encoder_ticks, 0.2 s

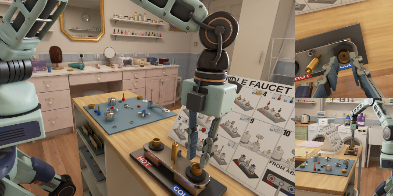R joints 55 44 5 74 -4 63 -55, 398 -475 106, 0 0 -100, 9 -100 0, 25. Torso joints 324. Base. Camera 90 -685 362, 55 77 -31, 82 -57 3
2674,2545,2102,2885,2004,2761,1425,25,324,0,0,2048

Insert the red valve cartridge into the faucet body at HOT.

2657,2504,2104,2917,2006,2771,1444,25,324,0,0,2048
